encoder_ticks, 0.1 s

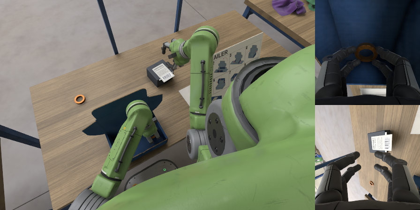R joints 25 -32 70 97 56 -118 -158, 501 -321 1053, 65 0 -76, -76 1 -65, 34, tips 18 -25 146, 18 25 147, -18 25 147, -18 -25 146. L joints -51 -31 68 64 45 -118 -88, 298 -110 836, -1 -13 -99, 100 -1 0, 43, tips 19 26 146, 18 -33 146, -18 -26 146, -18 20 146. Torso joints 729. Base. Camera 87 -31 1555, 40 -22 -89, -48 -88 0
2338,1679,2840,3147,2687,701,251,34,18,-25,146,18,25,147,-18,25,147,-18,-25,146,1463,1697,2824,2781,2558,705,1042,43,19,26,146,18,-33,146,-18,-26,146,-18,20,146,729,0,0,2048

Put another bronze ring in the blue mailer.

2338,1681,2839,3145,2687,701,251,34,18,-25,147,18,25,147,-18,25,147,-18,-24,147,1464,1707,2795,2779,2539,740,1020,28,19,13,142,21,-19,143,-15,-6,139,-15,9,142,729,0,0,2048
